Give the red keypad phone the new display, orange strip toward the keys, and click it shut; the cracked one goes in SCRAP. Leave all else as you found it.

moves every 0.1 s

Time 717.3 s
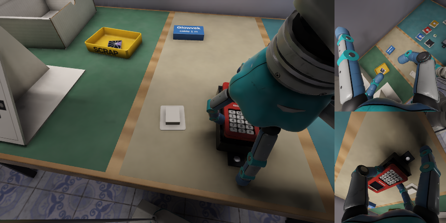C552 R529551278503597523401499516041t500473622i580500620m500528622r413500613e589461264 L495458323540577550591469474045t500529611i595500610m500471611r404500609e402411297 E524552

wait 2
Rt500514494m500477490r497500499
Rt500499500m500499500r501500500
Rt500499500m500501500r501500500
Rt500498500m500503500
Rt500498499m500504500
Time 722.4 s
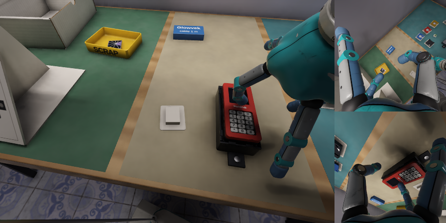C552 R538546283505596527402500518056t500465623i596500609m500535623r404500608e597456260 L495458323540577550591469474045t500529611i595500610m500471611r404500609e402411297 E524552

hold
hold
hold
R500501500501499500500
R500504500501498500500
R500506500
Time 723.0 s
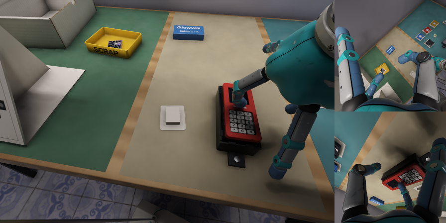C552 R539548283504596527401500516056t500465623i596500609m500535623r404500608e597457260 L495458323540577550591469474045t500529611i595500610m500471611r404500609e402411297 E524552

R500505500
R501507500
R502509499m500502502
R502510499m500503503
R503512499m500504504
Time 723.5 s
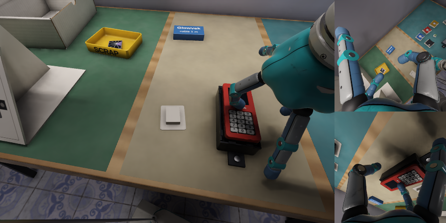C552 R538549283502596529401498516054t500465623i596500609m500532620r404500608e598459260 L495458323540577550591469474045t500529611i595500610m500471611r404500609e402411298 E524552

Rm500505504
Rm500506505
R504505499m500507505
R504499499m500508506
R502494499m500508505
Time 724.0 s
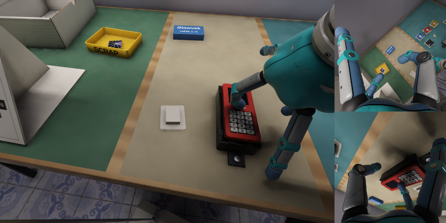C552 R538549283502596528401498516055t500465623i596500609m500534623r404500608e598458260 L495458323540577550591469474045t500529611i595500610m500471611r404500609e402411298 E524552

R501491500m500507504e494489502
R499492500m500504501e495491502
R499495499m500497498
Rm500495497
hold
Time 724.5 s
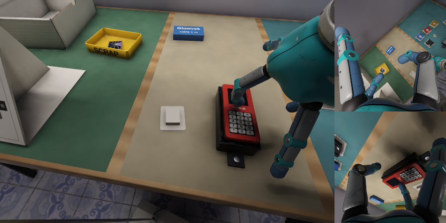C552 R539547283504596528401500516058t500465623i596500609m500537624r404500608e597456260 L495458323540577550591469474045t500529611i595500610m500471611r404500609e402411298 E524552

R500497500t500496500m500502499
R499486499501500500500t500492500m500507500
R498475497503500502500m500507500
R496468494507499505500
R493466491510498508500
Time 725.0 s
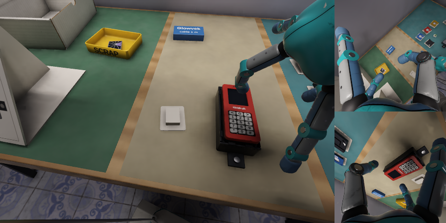C552 R538538282501595532401496515071t500458623i596500609m500542623r404500608e600451258 L495459323540577550591469474045t500529611i595500610m500471611r404500609e402411298 E524552

R492465489512498510500
R492466490512498510500
R493472491510499508500
R495479493507499506500
R497489496504499504500
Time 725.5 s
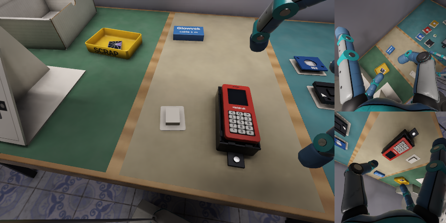C552 R534522278485586550403478510072t500457623i596500609m500543623r404500608e608446252 L495458323540577550591469474045t500529611i595500610m500471611r404500609e402411298 E524552

R499496499
hold
hold
hold
hold
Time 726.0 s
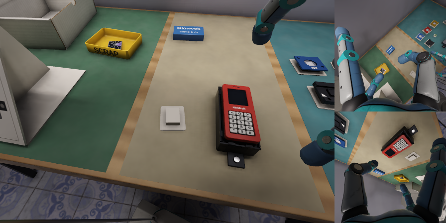C552 R533521278484585551403476510072t500457623i596500609m500543623r404500608e608446251 L495458323540577550591469474045t500529611i595500610m500471611r404500609e402411298 E524552

hold
hold
hold
hold
hold
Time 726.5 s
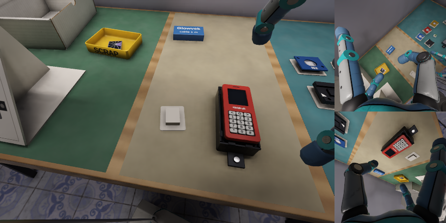C552 R533521278484585551403476510072t500457623i596500609m500543623r404500608e608446251 L495458323540577550591469474045t500529611i595500610m500471611r404500609e402411298 E524552

done
